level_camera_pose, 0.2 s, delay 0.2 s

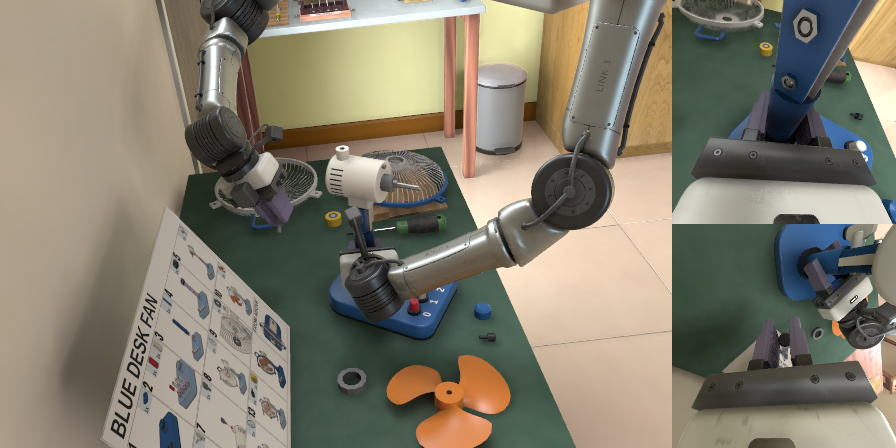R -151 620 980, 46 89 2, 84 -43 -32, 16. L -10 719 985, -7 26 96, 100 0 7, 34. Base. Camera 812, -5 55 83, 100 9 0
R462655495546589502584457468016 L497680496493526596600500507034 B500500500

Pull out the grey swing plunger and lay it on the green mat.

R454681495517598494598484513000 L498680496493526596600500507000
